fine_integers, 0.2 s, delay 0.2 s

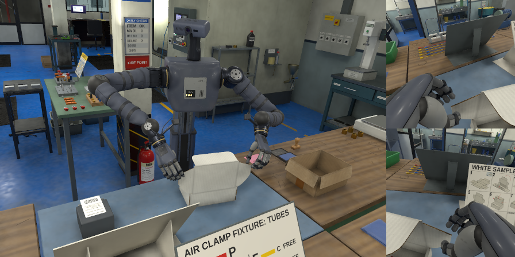R 591 -166 195, 3 50 -86, 100 -1 3, 26, tips 15 27 124, 21 68 125, 4 68 125, -13 67 122, -27 69 109. L 563 160 194, 12 -49 -87, -98 -20 -3, 26, tips 15 -27 124, 21 -68 125, 4 -68 125, -13 -67 121, -27 -69 109. Base. Camera 1582 -393 851, -88 24 -41, 23 97 6
59098,-16634,19471,-19429,-19303,-5510,2586,1497,2679,12379,2071,6767,12516,364,6761,12498,-1270,6679,12171,-2731,6897,10894,56273,16032,19438,21343,-17622,5964,2588,1544,-2714,12417,2073,-6779,12495,417,-6823,12522,-1254,-6695,12137,-2725,-6867,10938,0,0,0

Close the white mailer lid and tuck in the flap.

59227,-15380,17165,-19538,-19294,-5585,1696,1502,3093,12378,2070,6269,12519,364,6188,12503,-1270,6292,12170,-2731,6482,10894,56569,14740,17164,21373,-17713,6077,1658,1548,-3130,12436,2072,-6457,12445,418,-6205,12522,-1254,-6307,12136,-2725,-6543,10937,-12,0,1
